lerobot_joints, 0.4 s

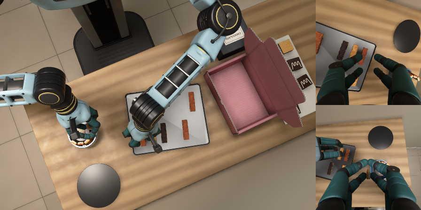R joints 90 55 -93 130 -117 79 -11, 460 -150 183, 45 5 -89, -1 -100 -6, 0, tips 19 -8 130, 19 6 130, -19 11 132, -19 -11 132. L joints 70 17 -78 84 -115 78 -18, 529 -17 101, 20 -20 -96, 11 -97 22, 24, tips 19 20 131, 19 -20 131, -19 -21 131, -19 21 131. Torso joints 754. Base. Camera 572 14 1060, -12 6 -99, 36 93 1
{"right_j1.pos": 90.3, "right_j2.pos": 55.2, "right_j3.pos": -92.6, "right_j4.pos": 129.9, "right_j5.pos": -117.2, "right_j6.pos": 78.9, "right_j7.pos": -11.1, "right_grip.pos": 0, "right_thumb_x.pos": 18.6, "right_thumb_y.pos": -7.7, "right_thumb_z.pos": 130.2, "right_index_x.pos": 18.6, "right_index_y.pos": 5.6, "right_index_z.pos": 130.3, "right_middle_x.pos": -18.6, "right_middle_y.pos": 11.0, "right_middle_z.pos": 131.8, "right_ring_x.pos": -18.6, "right_ring_y.pos": -11.2, "right_ring_z.pos": 131.8, "left_j1.pos": 69.9, "left_j2.pos": 17.0, "left_j3.pos": -77.9, "left_j4.pos": 83.7, "left_j5.pos": -115.1, "left_j6.pos": 78.1, "left_j7.pos": -18.0, "left_grip.pos": 22, "left_thumb_x.pos": 18.6, "left_thumb_y.pos": 20.0, "left_thumb_z.pos": 131.4, "left_index_x.pos": 18.6, "left_index_y.pos": -20.4, "left_index_z.pos": 131.4, "left_middle_x.pos": -18.6, "left_middle_y.pos": -20.6, "left_middle_z.pos": 131.3, "left_ring_x.pos": -18.6, "left_ring_y.pos": 20.6, "left_ring_z.pos": 130.9, "t1.pos": 753.8, "forward.pos": 0.0, "left.pos": 0.0, "turn_left.pos": 0.0}

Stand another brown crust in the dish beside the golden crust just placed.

{"right_j1.pos": 89.8, "right_j2.pos": 55.1, "right_j3.pos": -93.9, "right_j4.pos": 129.6, "right_j5.pos": -117.9, "right_j6.pos": 79.6, "right_j7.pos": -14.2, "right_grip.pos": 0, "right_thumb_x.pos": 18.6, "right_thumb_y.pos": -6.0, "right_thumb_z.pos": 129.5, "right_index_x.pos": 18.6, "right_index_y.pos": 2.6, "right_index_z.pos": 129.0, "right_middle_x.pos": -18.6, "right_middle_y.pos": 3.7, "right_middle_z.pos": 129.3, "right_ring_x.pos": -18.6, "right_ring_y.pos": -4.1, "right_ring_z.pos": 129.3, "left_j1.pos": 72.9, "left_j2.pos": 12.8, "left_j3.pos": -86.3, "left_j4.pos": 82.2, "left_j5.pos": -123.4, "left_j6.pos": 77.4, "left_j7.pos": -29.6, "left_grip.pos": 22, "left_thumb_x.pos": 18.6, "left_thumb_y.pos": 19.9, "left_thumb_z.pos": 131.4, "left_index_x.pos": 18.6, "left_index_y.pos": -21.0, "left_index_z.pos": 130.7, "left_middle_x.pos": -18.6, "left_middle_y.pos": -21.0, "left_middle_z.pos": 131.1, "left_ring_x.pos": -18.6, "left_ring_y.pos": 20.5, "left_ring_z.pos": 131.4, "t1.pos": 753.8, "forward.pos": -0.1, "left.pos": 0.1, "turn_left.pos": 0.0}
